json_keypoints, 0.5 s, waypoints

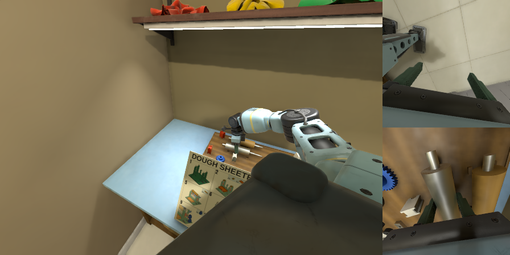R 416 -616 853, -19 -11 -98, 49 -87 0, 48. L 14 323 417, -1 0 -100, 2 100 0, 110. Base. Camera 108 -49 1441, 67 -46 -59, -57 -82 0
{"right": {"points": [438.3, -602.9, 970.2, 399.0, -586.1, 853.1, 432.2, -645.1, 853.1]}, "left": {"points": [14.8, 323.7, 537.0, 14.9, 388.1, 416.7, 12.7, 258.2, 417.3]}, "base": [0.0, 0.0, 0.000]}

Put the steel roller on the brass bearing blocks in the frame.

{"right": {"points": [424.6, -615.2, 1018.7, 386.8, -607.0, 901.5, 421.6, -653.0, 901.2]}, "base": [0.0, 0.1, 0.000]}
